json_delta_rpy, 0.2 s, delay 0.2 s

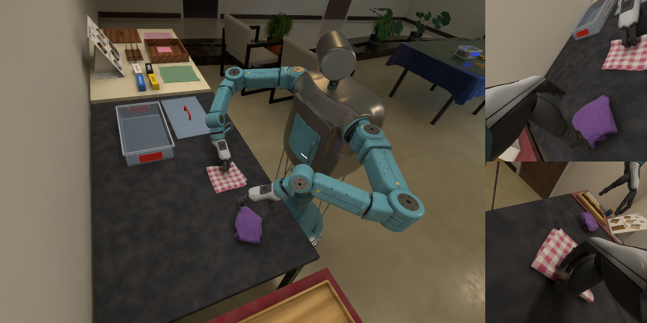R 504 -72 15, 0 0 -100, 1 100 0, 25, tips 15 26 124, 21 66 125, 4 66 125. L 518 268 143, 0 0 -100, -89 46 0, 96, tips 15 12 123, 21 -104 125, 4 -105 126. Base. Camera 837 677 850, -36 -62 -69, -91 39 12

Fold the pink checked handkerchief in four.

{"right": {"position": {"x": 0.0, "y": 2.9, "z": -0.6}, "grip": 0.15, "thumb": {"thumb_x": 0.0, "thumb_y": 2.4, "thumb_z": 0.6}, "index": {"index_x": 0.0, "index_y": -3.0, "index_z": 0.8}, "middle": {"middle_x": 0.0, "middle_y": -1.4, "middle_z": 0.4}}}
